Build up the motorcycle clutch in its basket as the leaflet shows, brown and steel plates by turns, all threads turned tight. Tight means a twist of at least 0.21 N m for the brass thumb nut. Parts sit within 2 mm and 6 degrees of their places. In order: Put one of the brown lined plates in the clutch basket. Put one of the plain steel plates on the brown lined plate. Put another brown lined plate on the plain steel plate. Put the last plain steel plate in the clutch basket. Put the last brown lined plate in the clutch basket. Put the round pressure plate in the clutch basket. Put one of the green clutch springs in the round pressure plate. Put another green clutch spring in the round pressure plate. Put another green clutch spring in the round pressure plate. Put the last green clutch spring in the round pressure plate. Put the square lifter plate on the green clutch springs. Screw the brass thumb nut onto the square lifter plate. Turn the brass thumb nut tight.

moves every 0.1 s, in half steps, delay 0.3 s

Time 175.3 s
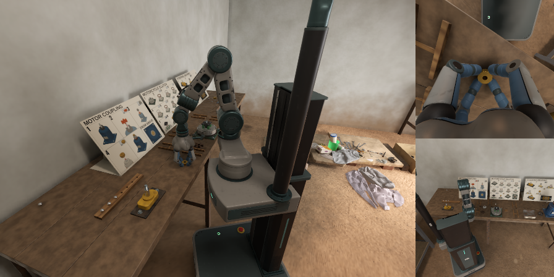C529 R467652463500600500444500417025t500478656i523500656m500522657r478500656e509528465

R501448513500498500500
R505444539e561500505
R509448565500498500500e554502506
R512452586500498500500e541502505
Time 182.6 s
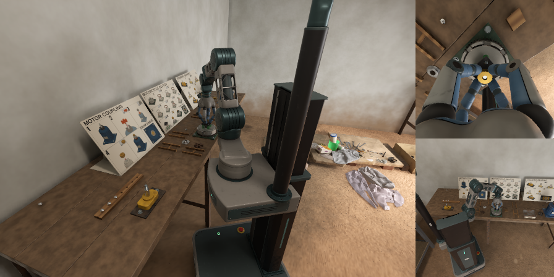C529 R495632551500600500594500466026t500478656i523500656m500522657r478500656e514532491

Rt500497500i503500500m500503500r497500500
hold
R500500500500500500500
R500500500500496500500
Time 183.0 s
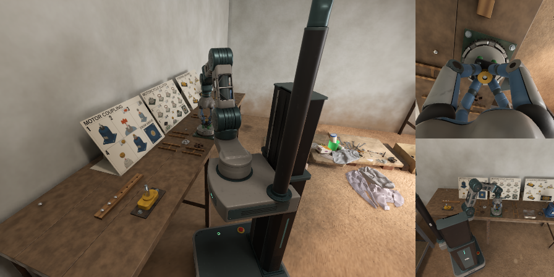C529 R495632551500600500567500425030t500476657i525500657m500524657r476500657e512532490

R500500500500458500500t500498500i502500500m500502500r498500500e510500502
R500500500500414500500
R500500500500392500500t500498501i502500501m500502501r498500501
R498500499500388500500r498500501
R500500500500388500500e518502504
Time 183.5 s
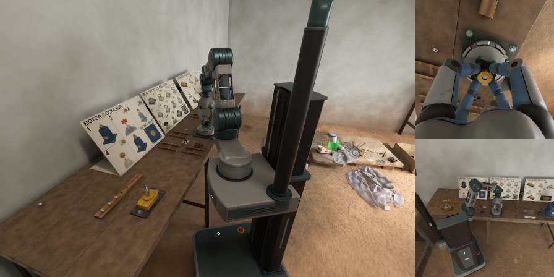C529 R495632551500600500581500441034t500474657i527500657m500526657r474500657e513532491

R502500501500388500500m500501500
R502500501500388500500
R498500499500388500500
R498500499500388500500
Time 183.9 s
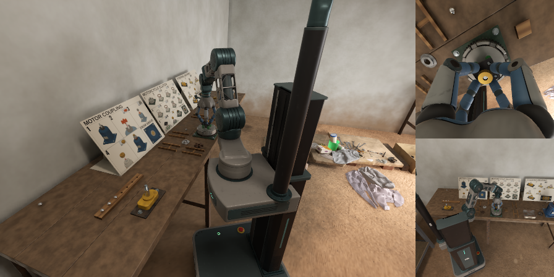C529 R495632551500600500598500519037t500472658i528500658m500528658r472500657e516533491

R500500500500388500500e518506504
R500500500500388500500
R502498501500388500500
R500500500498388499500
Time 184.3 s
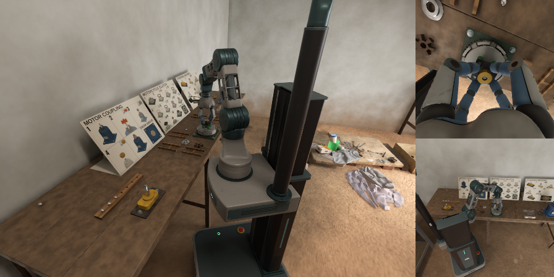C529 R495632551500600500553499585038t500472658i528500658m500529658r472500657e519533492

R498500499498386499500
R500500500500388500500
R501500498500388500500
R501500498500388500500e514506502
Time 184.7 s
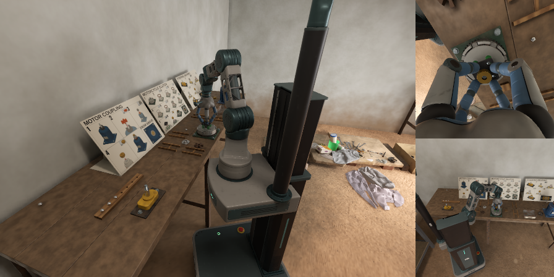C529 R495632551500600500473500596038t500472658i528500658m500529658r472500657e521534492

R500500500500388500500
R502498501500388500500
R498500499500388500500
R498500499500388500500
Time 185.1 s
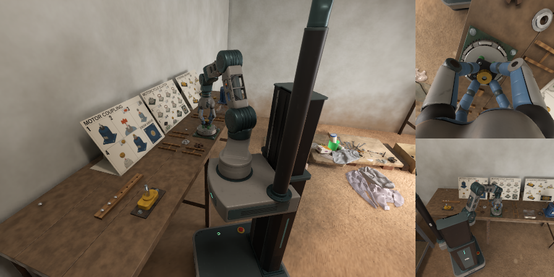C529 R495632551500600500411500545038t500472658i528500658m500529658r472500657e523535493

R500500500500388500500
R500500500501388498500
R500500500501386498500e511508500
R500498500500386500500
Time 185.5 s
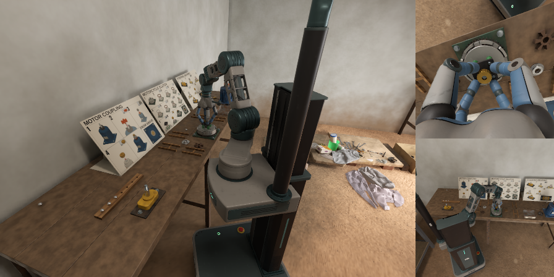C529 R495632551500600500406500465038t500472658i528500658m500529658r472500657e524536493

R503498499500388500500
R498500499500388500500
R497500501500392500500
R502500501500430500500
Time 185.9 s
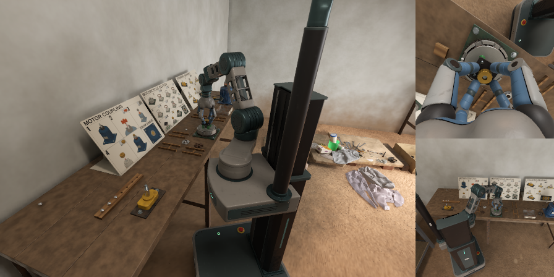C529 R495632551500600500463500407038t500472658i528500658m500529658r472500657e526537493

R500500500500472500500
hold
hold
Rt500505500i495500500m500495500r505500500
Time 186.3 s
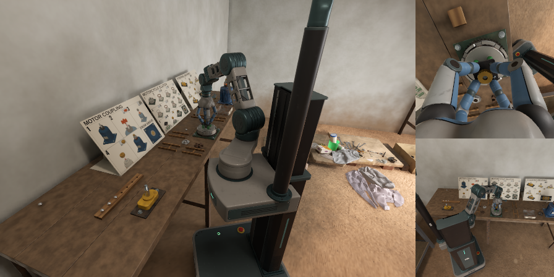C529 R495632551500600500524500403038t500472658i528500658m500529658r472500657e526537493

hold
Rt500505500i494500500m500494500r505500500
Rt500504500i499500500m500494500r505500500
Rt500503498i494500497m500494497r505500497
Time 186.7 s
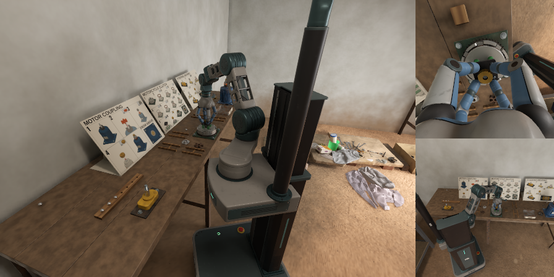C529 R495632551500600500525500403033t500475658i526500658m500527658r474500658e526537493

Rt500506496i488500494m500489494r510500495
R501500498500506500500t500509495i485500492m500486492r513500493
R500500500502542501500i486500494m500487494
R500498500502584501500t500508497i487500494r512500495
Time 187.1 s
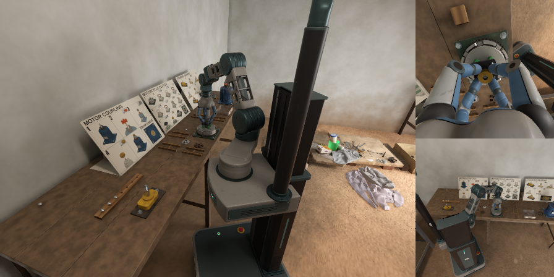C529 R495632551500600500525500403027t500477657i524500657m500523657r478500657e526537493

R500498500500608500500i486500494m500487494e500500500
R500498500500612500500t500510496i484500493m500485493r514500493
R500498500500612500500t500511495i482500492m500483492r516500492
R500498500500614500500i481500491m500482491r518500491
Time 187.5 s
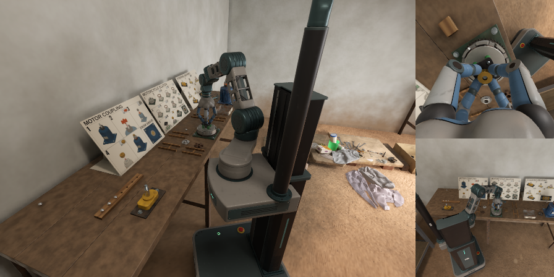C529 R495632551500600500474500403026t500478657i523500657m500523657r478500657e526537493

R501498498499614502500t500511495
R499498497500612500500
R498498499500612500500
R498498499500612500500e496498498
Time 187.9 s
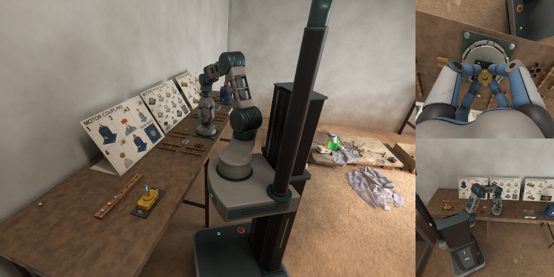C529 R495632551500600500411500454026t500478657i523500657m500523657r478500657e524536493

R498498499500612500500
R498498499500612500500
R498498499500612500500
R498498499502612501500
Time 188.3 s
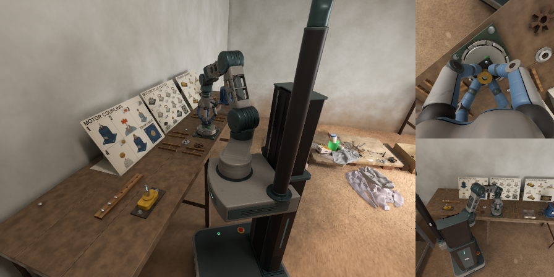C529 R495632551500600500406500534026t500478657i523500657m500523657r478500657e523535493

R498498499502614501500
R498498499500614500500e496498500
R497498501499612502500
R500498500499612502500
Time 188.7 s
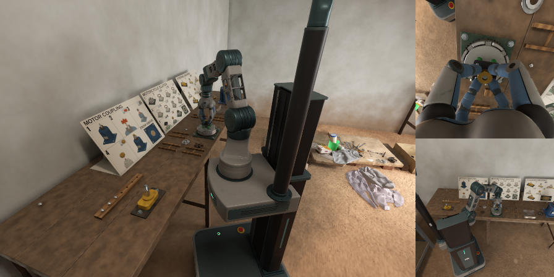C529 R495632551500600501462500593026t500478657i523500657m500523657r478500657e521534492

R498498499500612500500
R497498501500612500500
R499498502502612501500
R499498502502612501500e491498496
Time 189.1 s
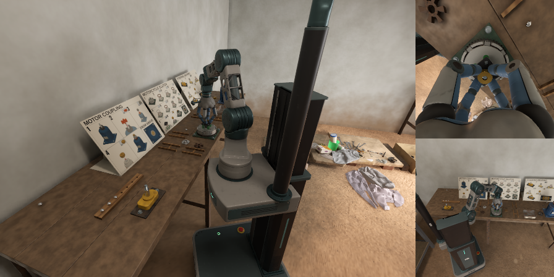C529 R495632551500600500542500591026t500478657i522500657m500523657r478500657e519533492

R500498500500614500500
R500498500500614500500
R499498502501612498500e488498497
R500498500500612500500
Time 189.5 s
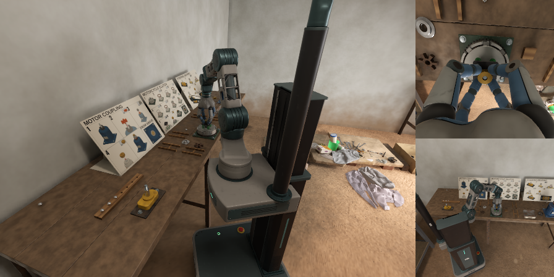C529 R495632551500600500595500530026t500478657i523500657m500523657r478500657e516533491

R500498500500612500500
R500498500500608500500t500509496i485499493m500485493r514499493
R500498500500572500500t500503499i494500498m500494498r505500498
R500498500500528500500t500499500i501500500m500501500r499500500
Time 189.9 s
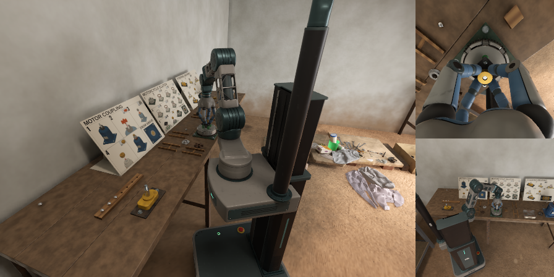C529 R495633551500600500587500450026t500478657i523500657m500523657r478500657e513532491

Rt500497500i503500500m500503500r497500500
Rt500496500i503500500m500503500r496500500
hold
Ri502500500
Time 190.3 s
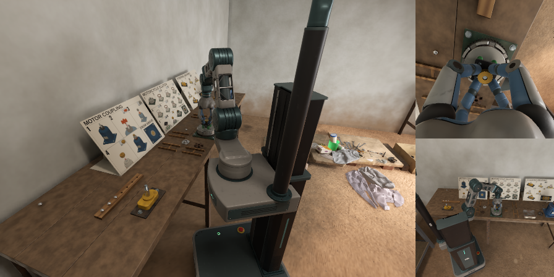C529 R495632551500600500567500425030t500476657i525500658m500525657r476500657e512532490

Rt500499500m500501500
R500500500500496500500t500499500i502500500m500502500r499500500
R500500500500460500500t500499500r498500500
R500500500500416500500e516502503
R501500498500392500500t500499500
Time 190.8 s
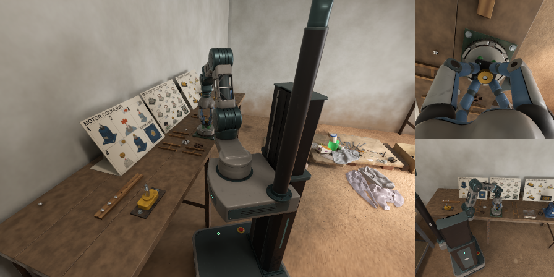C529 R495632551500600500567500426035t500473657i527500657m500527657r473500657e512532490

R501500498500388500500
R498500499500388500500
R500500500500388500500
R502500501500386500500e518502504
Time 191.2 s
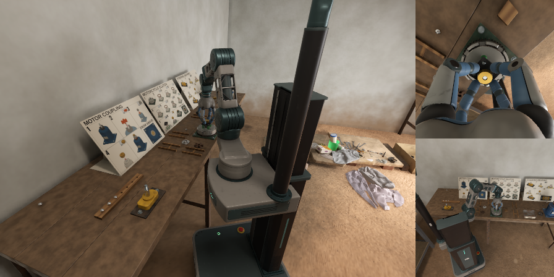C529 R495632551500600500597500477038t500472657i528500658m500528657r472500657e515533491

R500500500500386500500
R500500500500388500500
R498500499500388500500
R500500500500388500500
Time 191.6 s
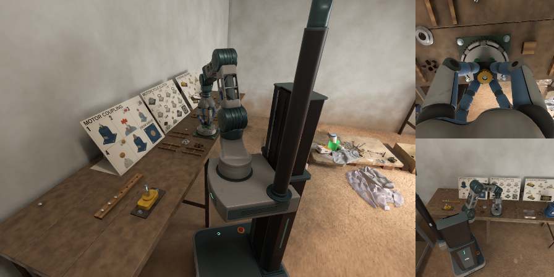C529 R495632551500600500582500557038t500472657i528500658m500528658r471500657e518533492

R500498500500388500500e515506505
R500500500500388500500
R500500500500388500500
R500500500500388500500
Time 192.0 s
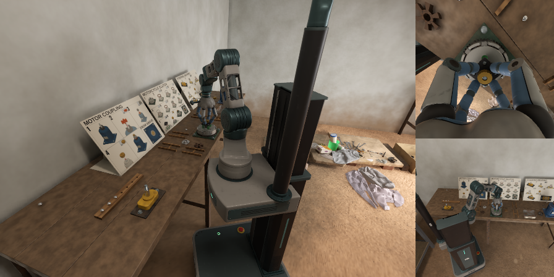C529 R495632551500600500514500599038t500472657i528500658m500528658r471500657e520534492

R500500500498388499500
R500500500500388500500
R500500500500388500500
R500500500501388498500e513506501
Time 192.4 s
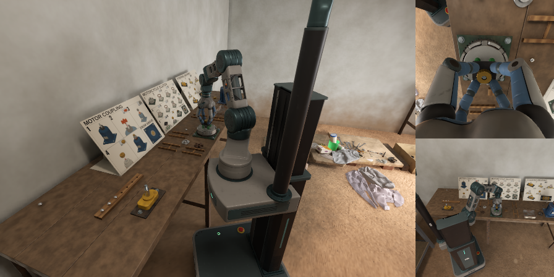C529 R495632551500600500437500577038t500472657i528500658m500528658r471500657e522535493

R500500500501388498500
R500498500500388500500
R498500499500386500500
R500500500500388500500
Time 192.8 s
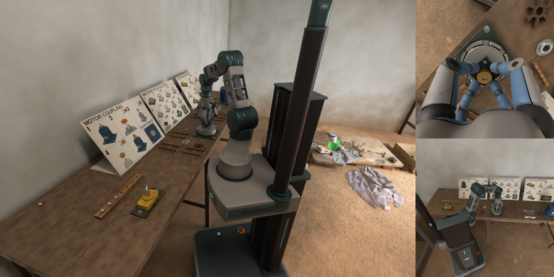C529 R495632551500600500400500506038t500472657i528500658m500528658r471500657e524536493

R501500498500388500500
R500500500500388500500
R500500500500388500500e509508500
R500498500500388500500
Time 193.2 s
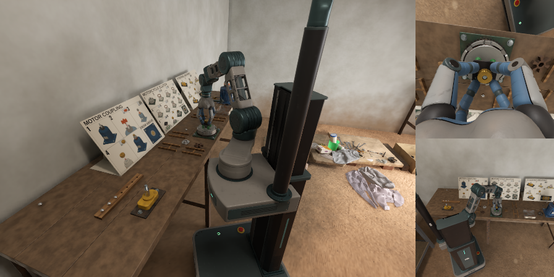C529 R495632551500600500428500430038t500472657i528500658m500528658r471500657e525536493

R501498498500392500500
R498500499500428500500
R500502500500472500500
hold
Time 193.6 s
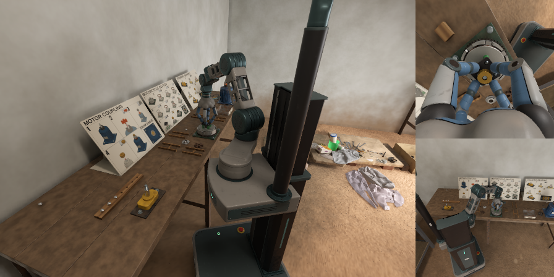C529 R495632551500600500492500400038t500472657i528500658m500528658r471500657e526537493

hold
Rt500504500i495500500m500495500r504500500
hold
Rt500504500i495500500m500495500r504500500
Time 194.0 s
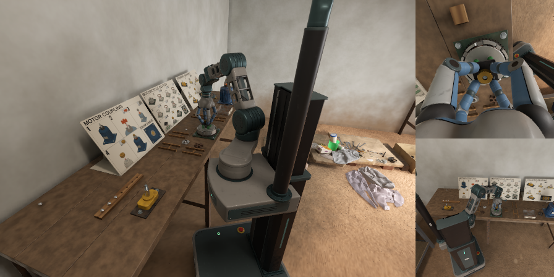C529 R495632551500600500524500403038t500472657i528500658m500528658r471500657e526538493

Rt500504500i495500500m500495500r504500500
Rt500504501i499500500r504500501
Rt500499500m500500499r504500500
R500500500t500504498i492500496m500492496r505500497
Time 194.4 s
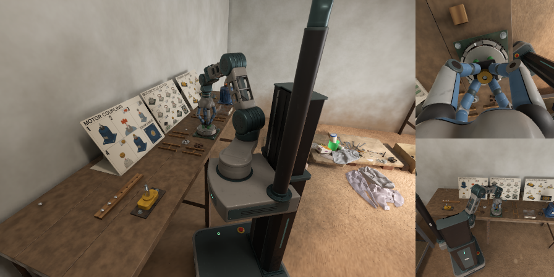C529 R495632551500600500524500403028t500477658i524500658m500524658r476500658e526538493

Rt500508495i485500493m500486493r511500494
R500500500500504500500t500509496i484500493m500484494r512500494
R500498500500542500500
R500498500500584500500m500486494
R500498500502608501500t500509496i485500493m500485493r513500494e501498498
R500498500502612501500t500510496i483500492m500483492r515500493
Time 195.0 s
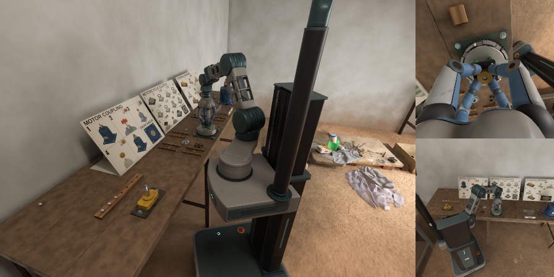C529 R495633551500600500520500402026t500477657i523500657m500522657r478500657e526537493

R500498500500612500500t500511495i481500491m500481490r517500492
R500500500498612499500t500512495i480500490m500480490r518500491
R500498500500614500500
R500498500500614500500
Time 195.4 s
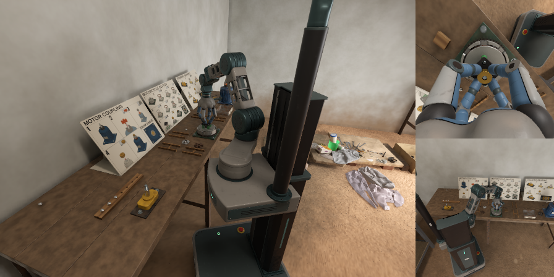C529 R495633551500600500446500416026t500477657i523500657m500522658r478500657e525537493

R500498500500612500500
R500498500500612500500e496498498
R500498500500612500500
R500498500500612500500
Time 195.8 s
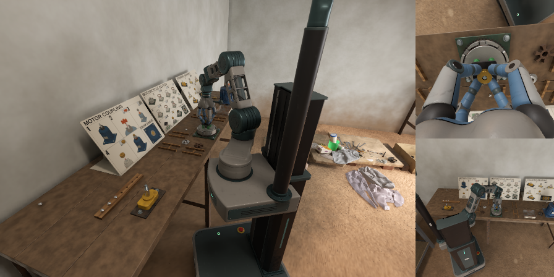C529 R495633551500600500401500483025t500478657i522500657m500522657r478500657e523535493

R498498499500614500500
R498498499500612500500
R498498499500612500500e496498500
R498498499500612500500
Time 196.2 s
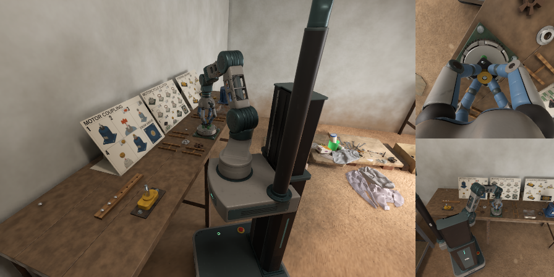C529 R495633551500600500421500561025t500478657i522500657m500522657r478500657e522535493

R500498500500612500500
R500500500500612500500
R500498500500612500500
R498498499502612501500
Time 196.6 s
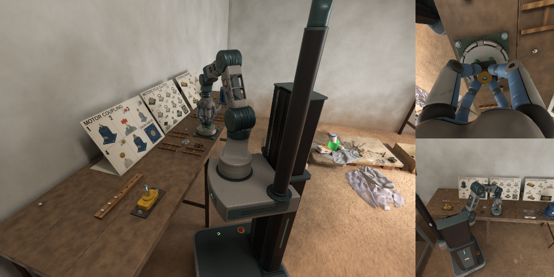C529 R495633551500600500492500600025t500478657i522500657m500522657r478500657e520534492

R498500499502614501500e493498497
R498498499500612500500
R500498500499612502500
R498500499500612500500
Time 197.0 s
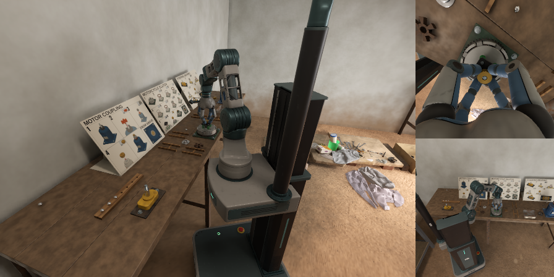C529 R495633551500600500568499574025t500478657i522500657m500522657r478500657e518533492

R498498499500612500500
R498498499500612500500e490498498
R500498500500612500500
R500498500500608500500t500509496i484500493m501484492r514500493
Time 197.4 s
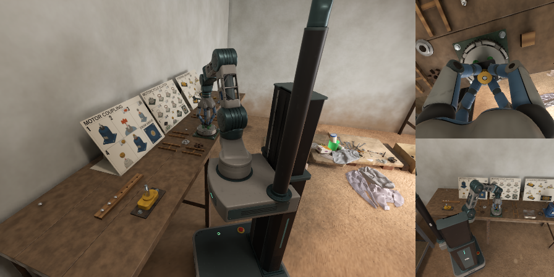C529 R495633551500600500600500500025t500478657i522500657m500522657r478500657e514533491

R498498499500572500500t500504499i494500498m500494498r506500498
R500498500501528498500t500499500i501500500m500501500r499500500
Rt500497500i503500500m500503500r497500500
R500500500500500500500t500496499i504500499m500504499r496500499
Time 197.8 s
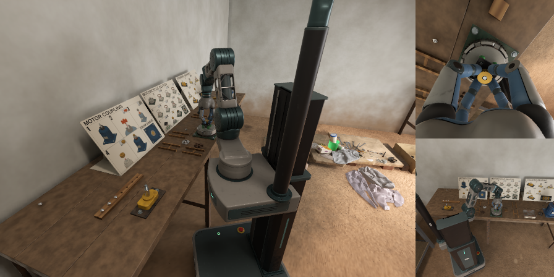C529 R495633551500600500571500429026t500478657i523500657m500522658r478500657e512532491

R500500500
Rm500502500r498500500
Rt500499500i502500500m500502500
R500500500500494500500t500499501r499500501
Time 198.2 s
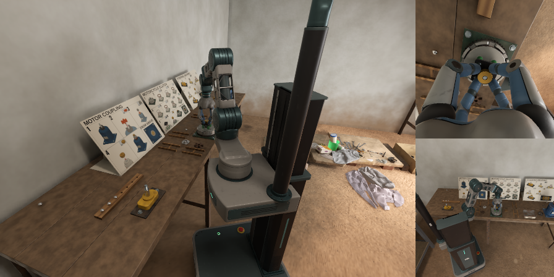C529 R495633551500600500567500426033t500474657i526500657m500526657r474500657e512532491

R500500500500458500500r499500501
R500500500500416500500
R500500500500392500500r499500500e519502502
R501500498500388500500
